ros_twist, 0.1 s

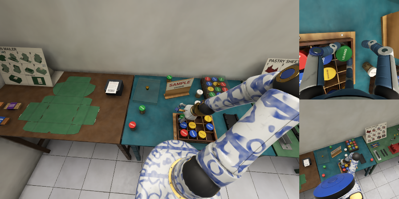R 419 -26 76, 32 23 -92, 84 -52 16, 56, tips 0 -33 148, 38 22 147, -26 16 147. Base. Camera 13 157 795, 58 5 -81, 8 -100 0

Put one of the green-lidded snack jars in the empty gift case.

twist: {linear: {x: 0.020, y: 0.002, z: -0.014}, angular: {x: 0.00, y: 0.00, z: 0.00}}
gripper: {position: 0.041}
thumb: {thumb_x: 0.000, thumb_y: 0.000, thumb_z: 0.000}
index: {index_x: 0.000, index_y: 0.000, index_z: 0.000}
middle: {middle_x: 0.000, middle_y: 0.000, middle_z: 0.000}
cmd_vel: {linear: {x: 0.000, y: 0.000}, angular: {z: 0.00}}
